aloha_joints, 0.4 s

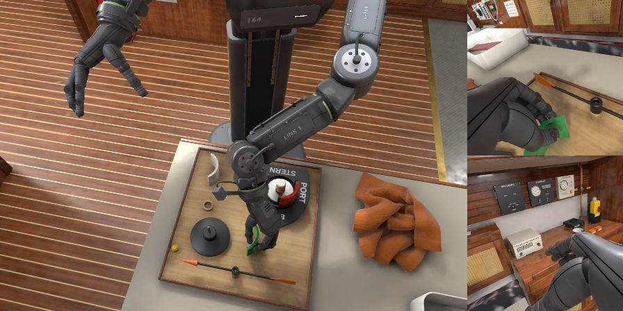R joints 8 121 9 134 -121 66 -33, 483 -347 412, 74 22 -63, 35 -93 10, 81, tips 13 -10 103, 18 89 104, 3 90 105, -11 90 102, -24 88 86. L joints 75 -13 -99 51 37 -75 130, 620 -126 58, 28 -29 -91, -71 -70 0, 9, tips 12 -28 104, 20 -48 106, 6 -50 105, -8 -34 56, -18 -33 50. Torso joints 741. Base. Camera 878 -192 842, -53 5 -85, 11 99 -1
[1.301, -0.228, -1.730, 0.888, 0.643, -1.307, 2.277, 0.11, 0.012, -0.028, 0.104, 0.020, -0.048, 0.106, 0.006, -0.050, 0.105, -0.008, -0.034, 0.056, -0.018, -0.033, 0.050, 0.141, 2.105, 0.165, 2.341, -2.105, 1.153, -0.577, 1.00, 0.013, -0.010, 0.103, 0.018, 0.089, 0.104, 0.003, 0.090, 0.105, -0.011, 0.090, 0.102, -0.024, 0.088, 0.086, 0.741, 0.000, 0.000, 0.000]

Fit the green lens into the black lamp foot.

[1.296, -0.230, -1.732, 0.884, 0.639, -1.303, 2.280, 0.00, 0.012, -0.031, 0.104, 0.020, -0.042, 0.106, 0.006, -0.044, 0.106, -0.008, -0.034, 0.056, -0.018, -0.033, 0.050, 0.141, 2.105, 0.165, 2.341, -2.106, 1.152, -0.577, 1.00, 0.013, -0.010, 0.103, 0.018, 0.089, 0.104, 0.003, 0.090, 0.105, -0.011, 0.090, 0.102, -0.024, 0.088, 0.086, 0.741, 0.000, 0.000, 0.000]
